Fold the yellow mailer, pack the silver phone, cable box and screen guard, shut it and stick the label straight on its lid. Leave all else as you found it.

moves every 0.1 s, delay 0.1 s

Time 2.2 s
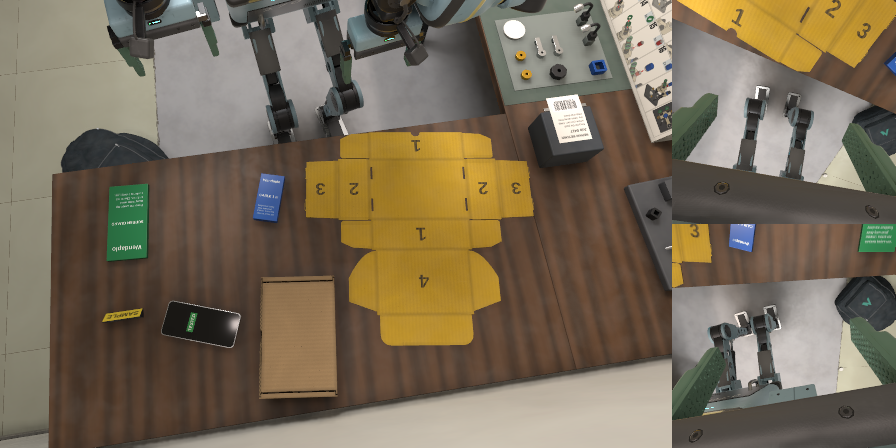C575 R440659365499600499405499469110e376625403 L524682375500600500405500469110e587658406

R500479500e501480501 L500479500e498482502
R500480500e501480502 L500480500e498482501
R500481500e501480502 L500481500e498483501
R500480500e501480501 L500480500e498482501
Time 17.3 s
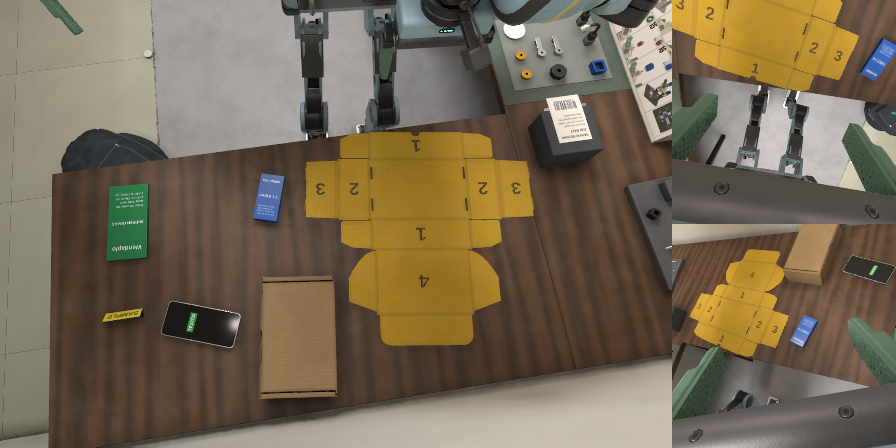C575 R424635369554564446419522445107e371666431 L537645349500600500400500493110e602624370

R520539503511492484493
R527545503513491484500
R529547503513490483493e512534517
R529547503513490483500
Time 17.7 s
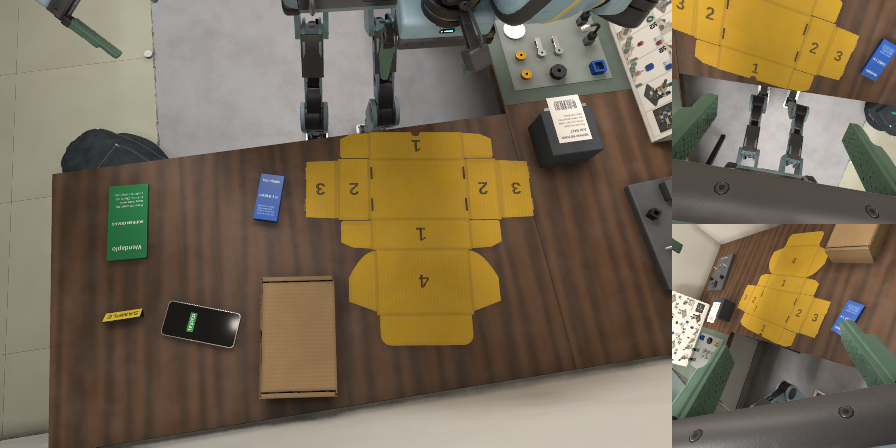C575 R430650371575554462435548441094e375684435 L537645349500600500400500492110e602624370

R528547504513491484494
R528547504513491484500
R528548503513490484493
R529548503513490484500
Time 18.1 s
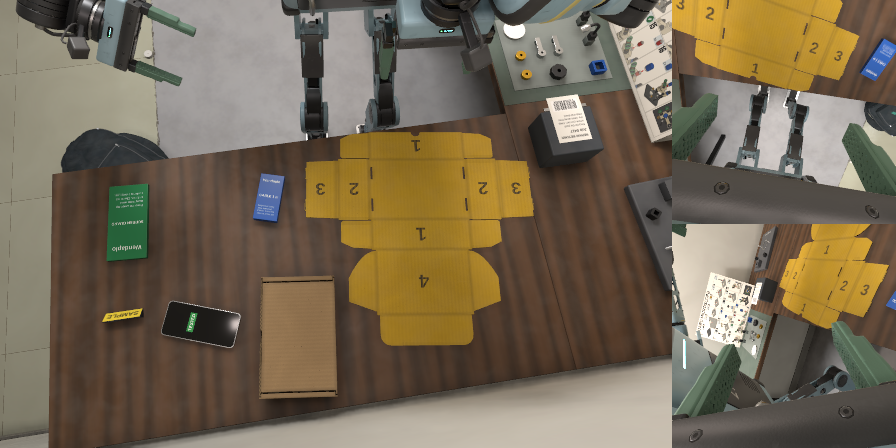C575 R443670373591538483460573445081e381697442 L537645349500600500400500493110e602624370

R529547502512491485493 L500501499500500500495
R530543497511494489500 L503507497499500500500e506499503
R532537490509497496492 L507515493498500501486e514497506
R536528479505502505500 L513526486497500502500e523498509
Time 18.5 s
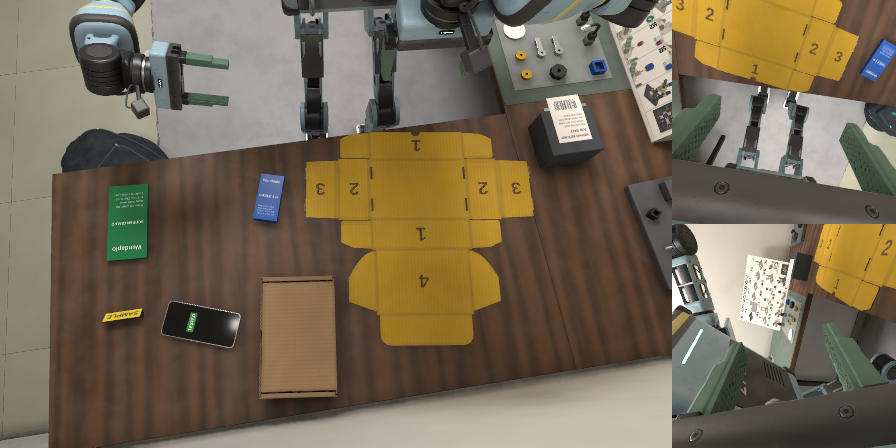C575 R456690373598518501484589456067e388707444 L537646349501600500400501493105e603624370

R538521470502507513492 L518536480496501503487e528500511
R538518466501508517500 L520543478496501503500e528511508
R537515466501508518492e496488451 L520541479495500503487e525520504
R537515465501509518500e509499448 L519541479495500503500e524526502
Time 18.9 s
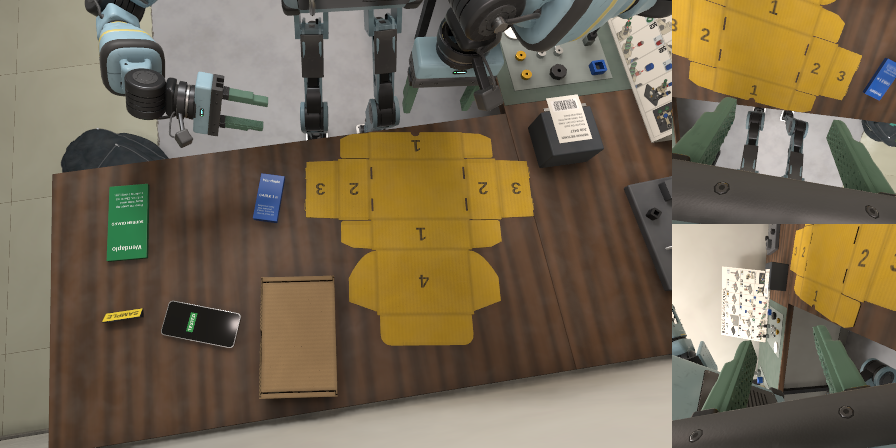C575 R472701362595531497470588463051e386704430 L544660341497600495400497493080e613625374

R539515464501510518492e520506446 L519541478495501504488e522526503
R540516464501510518500e529509443 L520543478495501503500
R539516464500509518493e537510443 L520542478495501503487
R539516464500509518500 L520543478495500503500
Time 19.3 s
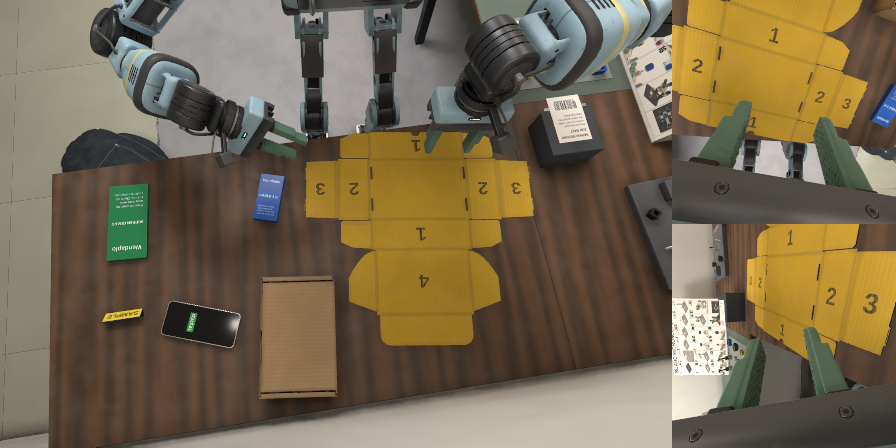C575 R489708347582555486444577470035e393706407 L553679332492599487400492495056e623636375

R539515464501510518492 L519542478495500503488
R539515465501510518500 L520542478495501503500
R539516465501509518480 L520542478495501503487e514522508
R539516464500509518500 L520542478494500503500e512521508
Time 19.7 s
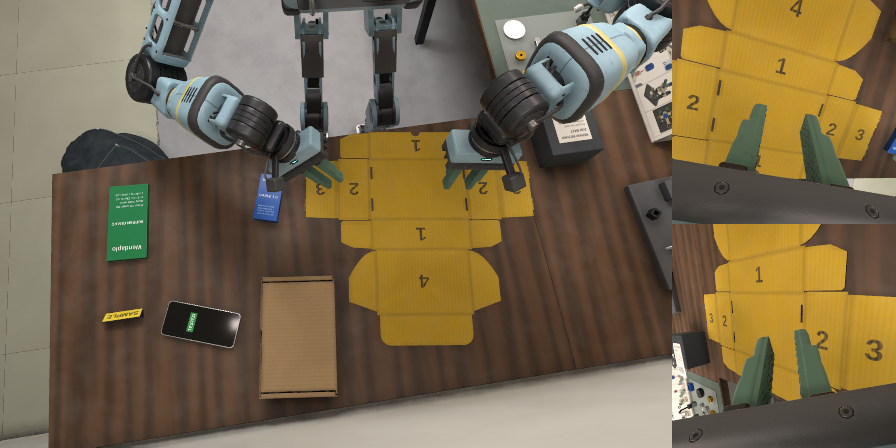C575 R506715332563574477422559479020e414708384 L561697322488597481401487496031e630648378

R538516465500509518500 L519542478494500503481e510522507
R538516465500509518500 L519541479495500503500e507522506
R537518467501509517500 L519542480495501503500e505523506
R530519472500508514500 L516540482495501503500e503521504
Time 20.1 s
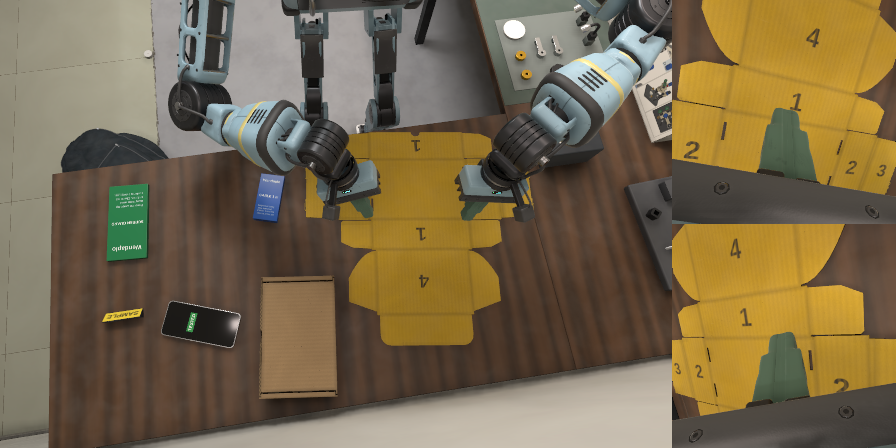C575 R522723317537588471407536491000e440703368 L570716313483595474402482498000e634657381

R522524480500506510500 L512540487497500502500e500520502
R511527488500504506500 L506535493e498517500
R503524495 L501526497
R499518500 L500518501
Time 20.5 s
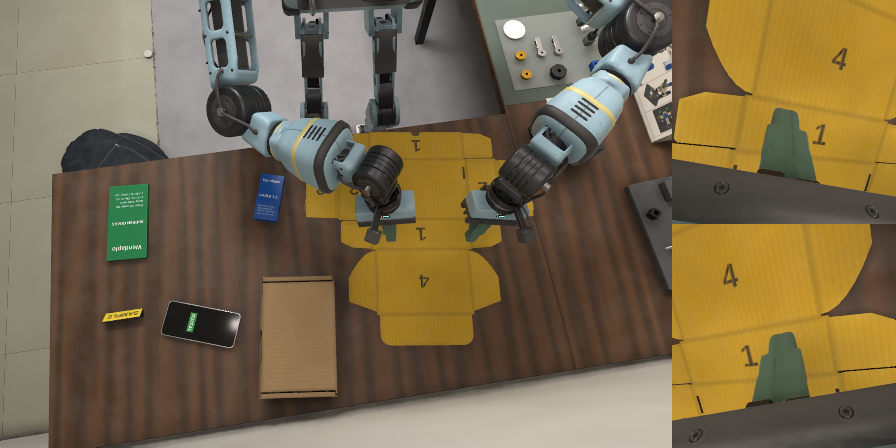C575 R533732307520593469402521499000e458698364 L575733307480593469402479500000e634666382

hold
R500500499 L500500500
hold
Re500493503 L499501500e497496501
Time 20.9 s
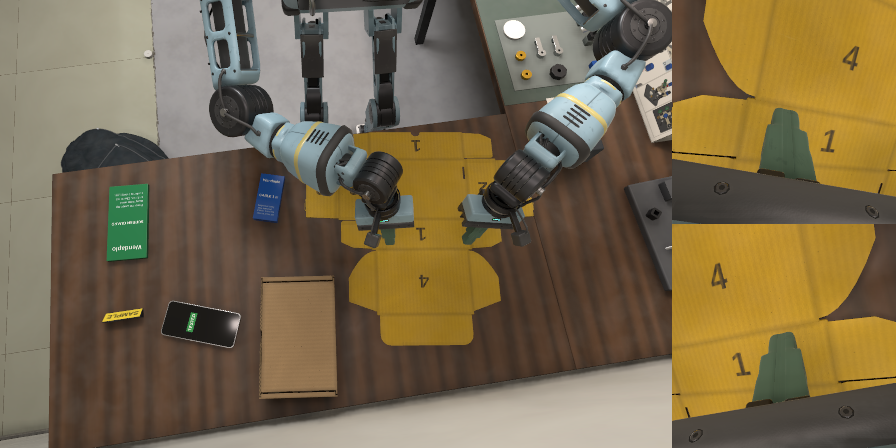C575 R533737307520593469402521500000e458700365 L575737307481593469402479500000e633668381

R498506500 L500509500e496499500
R497512499 L501518498
R495521500 L501528500
R497513497 L501520498
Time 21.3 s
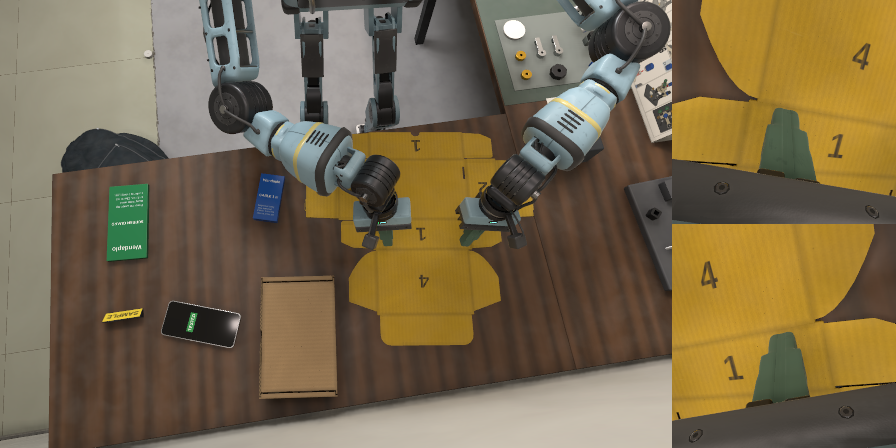C575 R532741307520593469402521500000e458699366 L575743307481593470402479500000e632669381

R498509499 L500514500
hold
R500500500 L500500500
hold
hold
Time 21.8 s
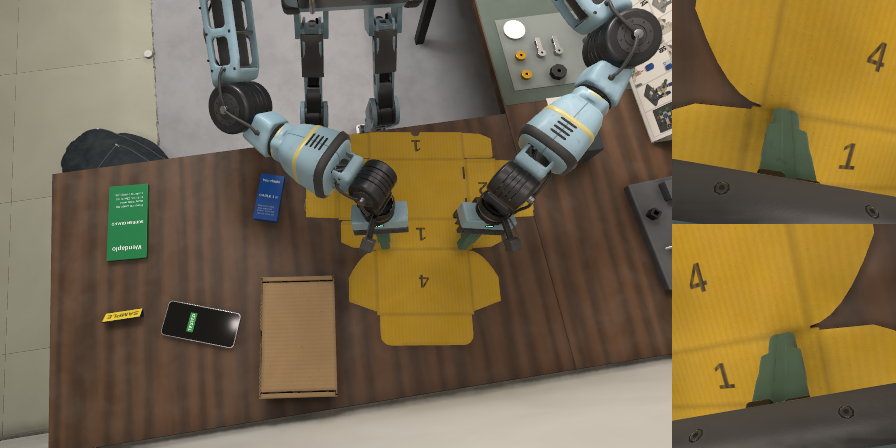C575 R531744306520593469402521500000e457701367 L575748307481593469402479500000e631672381

hold
R501500501
R502501501
hold
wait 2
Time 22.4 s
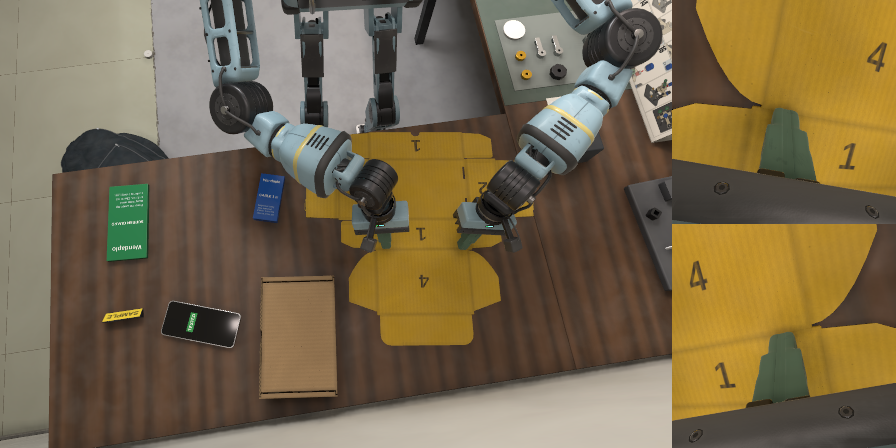C575 R532744307520593469402521500000e458701367 L575748307481593469402479500000e631672381

R499501500 L500501500
R498502500 L500503500
R498504500 L500505500
R499505500 L500506500
R499505500 L500506500
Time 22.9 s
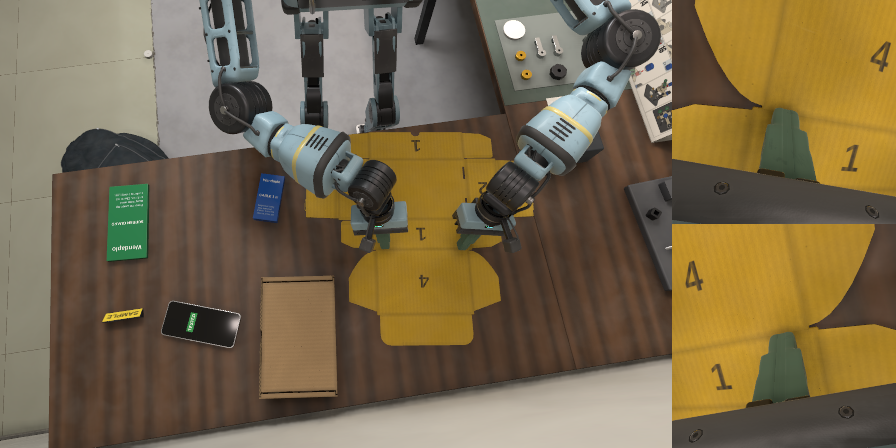C575 R531745307520593469402521500000e457701368 L575749307481593469402479500000e630673381

R500500500 L500500500
hold
hold
hold
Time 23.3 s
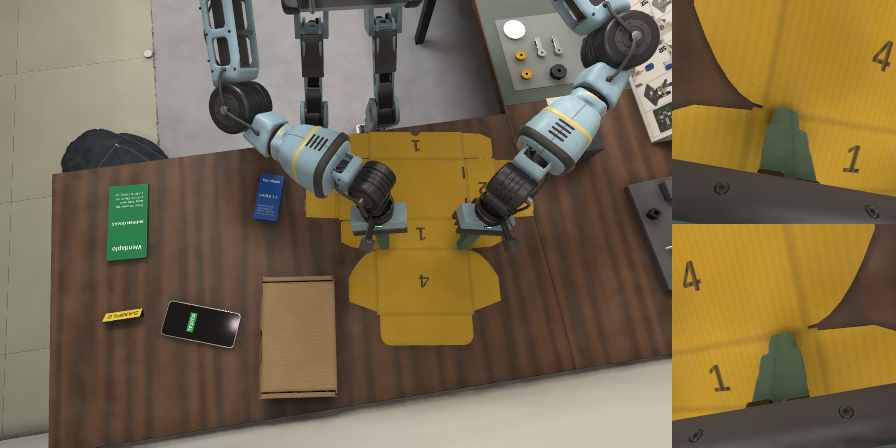C575 R531746307520593469402521500000e457702368 L575749307481593469402479500000e630673381

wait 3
R499501500
R499503499
R499504499
R499505500
R500505500
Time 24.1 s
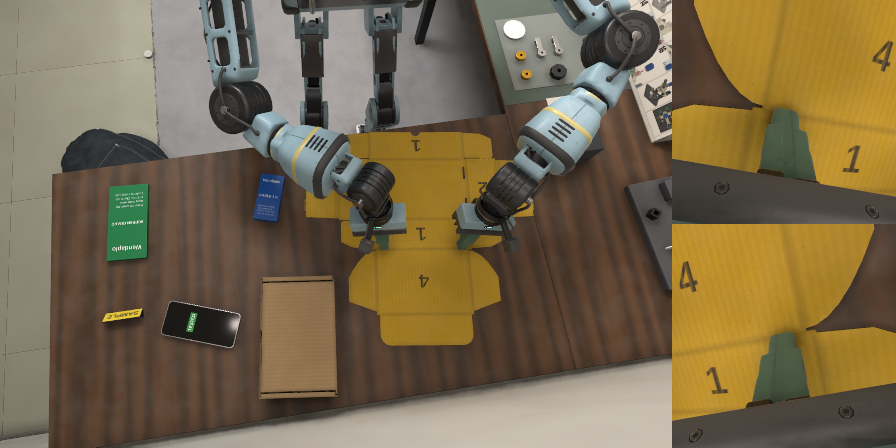C575 R531747306520593469402521500000e457702368 L575749307481593469402479500000e630673381

R500505500
R500500500
hold
hold
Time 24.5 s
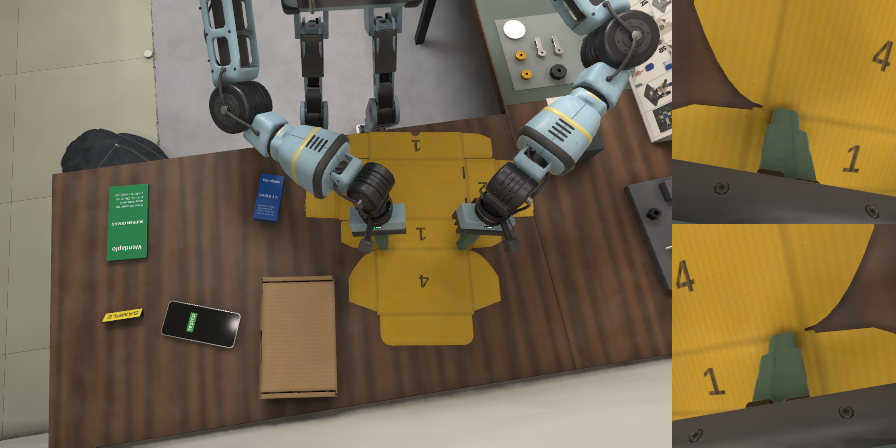C575 R531747307520593469402521500000e457702368 L575749307481593469402479500000e630673381

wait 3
R500502500 L500502500
R501503501501501501500 L500503500
R500504504 L499504502500501500500
R500504509501502500500 L499504505500503500500
R499504516500504500500 L497504509500504500500
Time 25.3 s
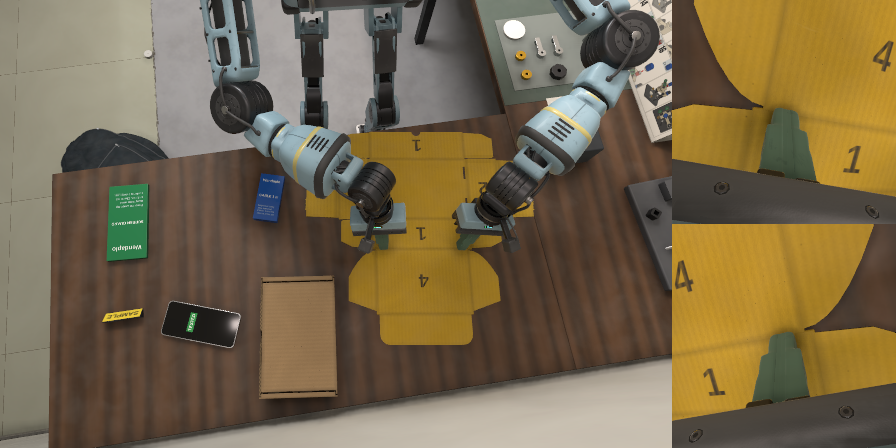C575 R531748307519593469402520501000e457702368 L575750307480593469402479501000e630673381

R498504520500505500500 L496504512500505500500
R498505519501504500500 L496504513501505500500
R498504515502504500500 L497504511501504500500
R499498509 L498498507
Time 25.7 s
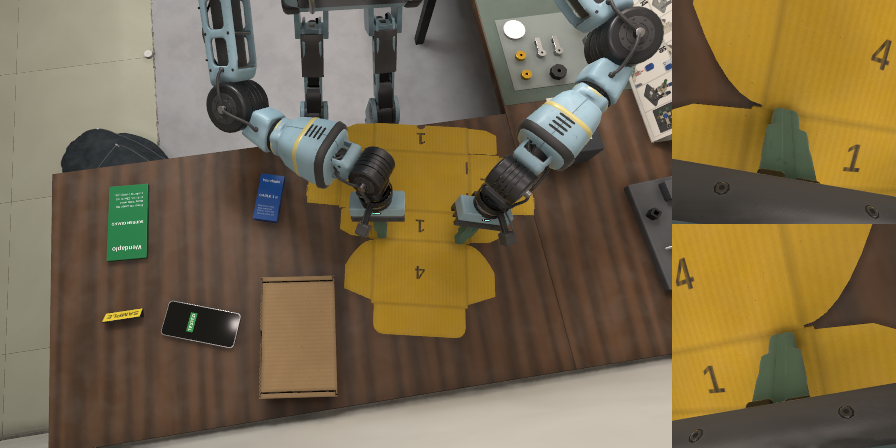C575 R530748314517593467402521507000e455706371 L574749311479593470402480507000e632673383

R499490503501501500510 L500491503501501500510
R495483495500500501509 L504484494500500500509
R489481487500500502526 L508481486500500498525
R481485477500500504500 L514485475499500496500
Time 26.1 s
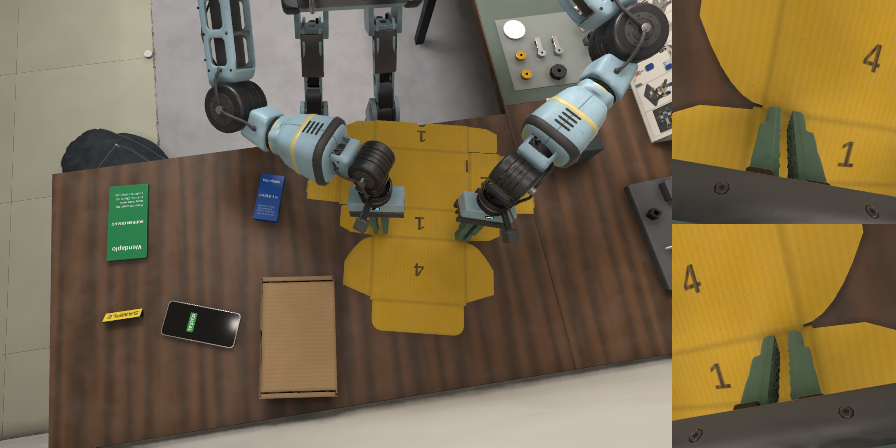C575 R528743314516593467402520509009e454705370 L575745310479593470402480508008e634671384

R475489470499500505529 L519488466498500495535e487492487
R471491466499500506500 L523490462498500495500e484492486
R471491467499500506515 L523490463498500494517e482495485
R476492473499500505500 L519492469498500495500e484497487
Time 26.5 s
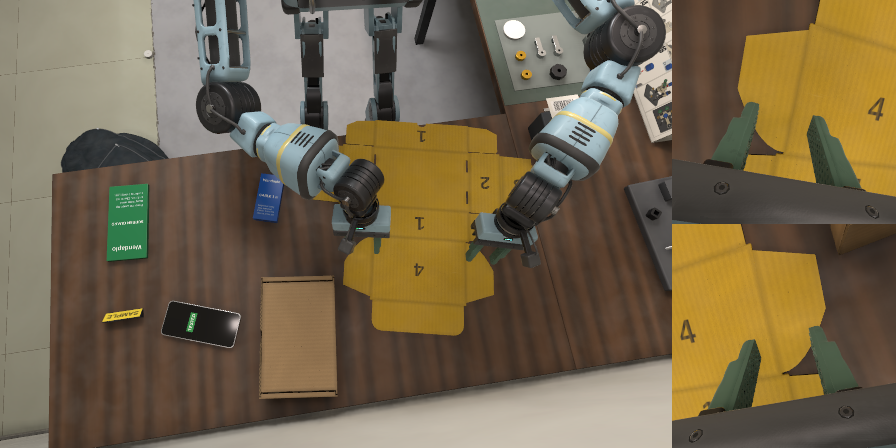C575 R517738301508594467401512509051e452699366 L584739296485594468401487509051e629668379

R482494479499500504500 L514494476499500496500
R490495488 L508495486499499498500
hold
R500500500
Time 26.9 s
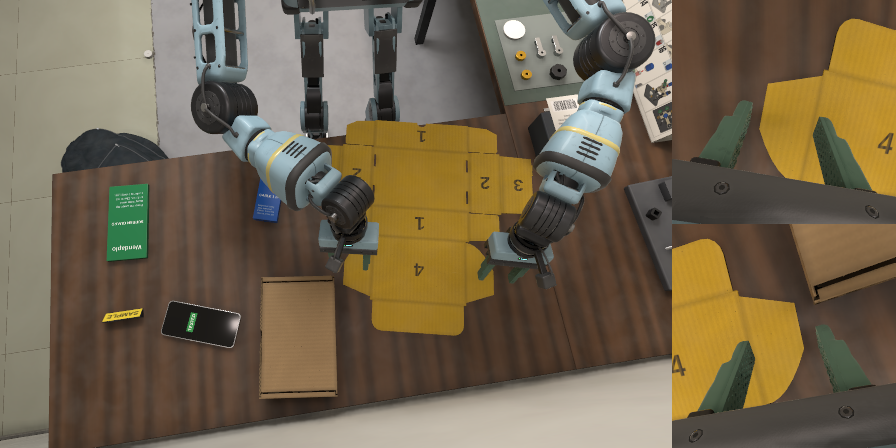C575 R511735294504594466401508508055e451694363 L589737287490594467401492508055e623667374

hold
R500502500e503493503 L500502500e496497501
R501510499 L501511499e493501500
R502519497 L500519498
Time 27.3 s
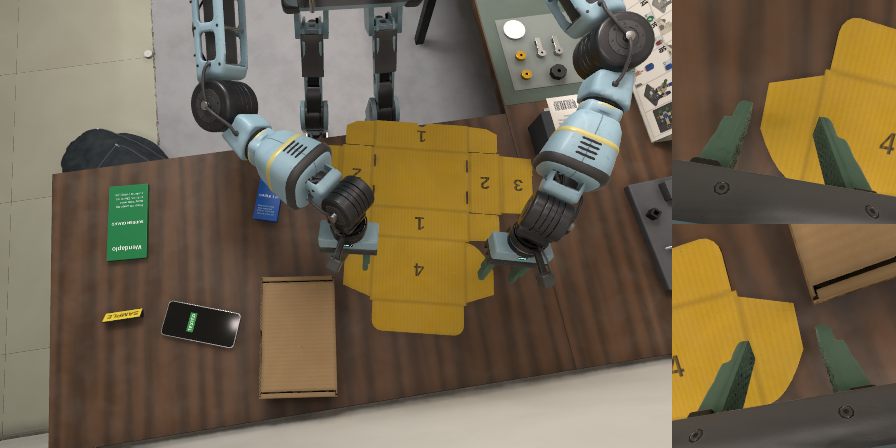C575 R511735293504594465401508509055e451693364 L589737287490594466401492508055e622667375

R501529498501499501500 L501529501501499500500
R502520495 L501520497
R501513498 L500512499
L500505500
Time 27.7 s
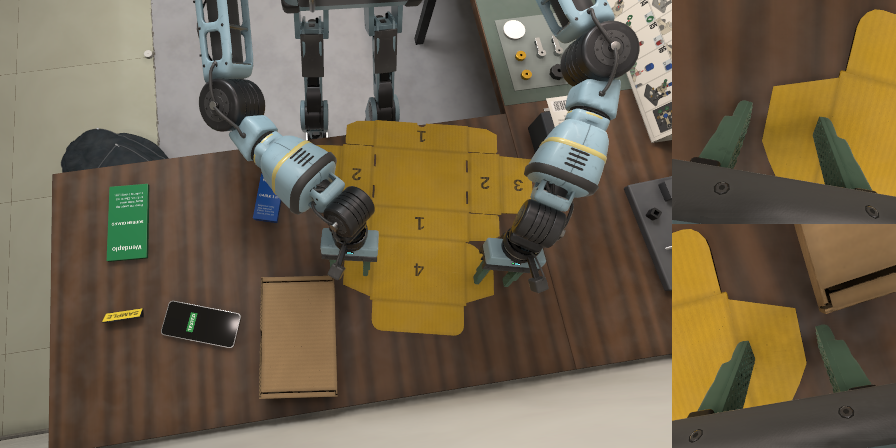C575 R511745292504594466401507508055e454695365 L589747287490594467401492507055e619671374

hold
hold
hold
R500502500 L500502500
R500505500 L500504500
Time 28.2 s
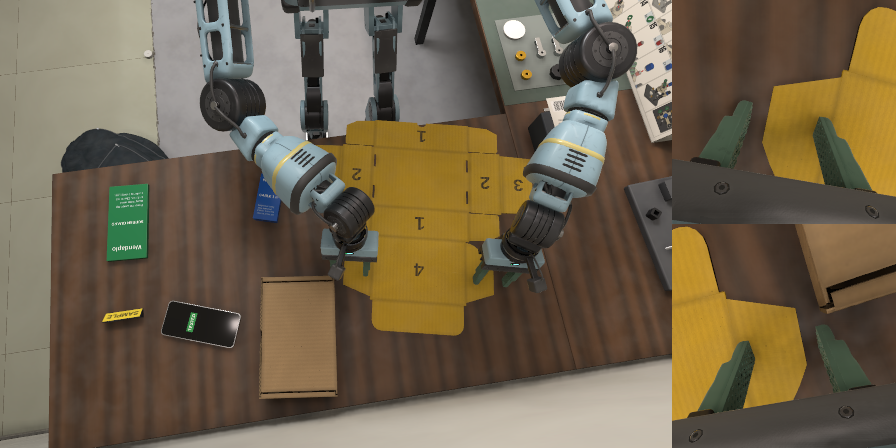C575 R512746292504594466401507508055e455695365 L589748287490594467401492507055e618672374

R500506500 L500505500
R500505500 L500505500
R500504500 L500505500
R500505500 L499505500
